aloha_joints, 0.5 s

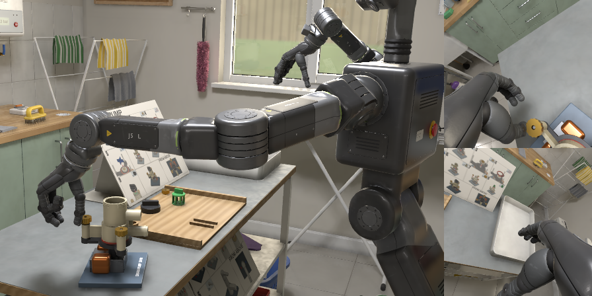R joints 97 51 -59 125 -102 106 -113, 392 -189 370, 0 0 -100, 100 0 0, 96, tips 15 -12 123, 21 106 124, 4 106 125, -13 107 122, -28 104 102. L joints 39 80 -38 68 80 -59 9, 429 660 126, -11 -9 -99, -91 -40 14, 33, tips 10 -22 124, 24 -71 125, 6 -70 125, -10 -41 66, -22 -40 59. Torso joints 367. Base. Camera -451 1283 539, 59 -77 -23, -79 -61 4
[0.680, 1.403, -0.663, 1.180, 1.403, -1.033, 0.160, 0.35, 0.010, -0.022, 0.124, 0.024, -0.071, 0.125, 0.006, -0.070, 0.125, -0.010, -0.041, 0.066, -0.022, -0.040, 0.059, 1.684, 0.893, -1.026, 2.177, -1.782, 1.844, -1.977, 1.00, 0.015, -0.012, 0.123, 0.021, 0.106, 0.124, 0.004, 0.106, 0.125, -0.013, 0.107, 0.122, -0.028, 0.104, 0.102, 0.367, 0.000, 0.000, 0.000]

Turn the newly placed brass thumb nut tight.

[0.654, 1.426, -0.672, 1.295, 1.367, -1.023, 0.278, 0.33, 0.018, -0.024, 0.124, 0.024, -0.071, 0.125, 0.006, -0.070, 0.125, -0.010, -0.041, 0.065, -0.021, -0.040, 0.059, 1.684, 0.896, -1.024, 2.179, -1.781, 1.843, -1.977, 1.00, 0.015, -0.012, 0.123, 0.021, 0.106, 0.124, 0.004, 0.106, 0.125, -0.013, 0.107, 0.122, -0.028, 0.104, 0.102, 0.367, 0.000, 0.000, -0.001]
